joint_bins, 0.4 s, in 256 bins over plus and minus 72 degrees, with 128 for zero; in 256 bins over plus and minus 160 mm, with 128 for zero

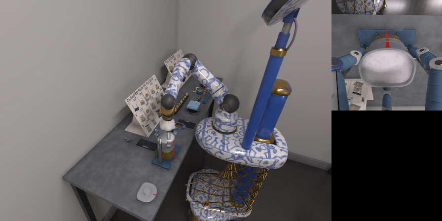R joints -154 -54 -95 120 -60 69 36, 374 221 139, 0 1 -100, 63 77 1, 90, tips 0 -53 147, 46 27 147, -46 27 146. Torso joints 583. Base. Camera 177 995 902, 21 -79 -58, -97 -26 0

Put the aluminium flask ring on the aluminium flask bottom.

127 127 126 128 126 126 129 136 128 128 128 128 128 128 128 128 128 128 128 128 128
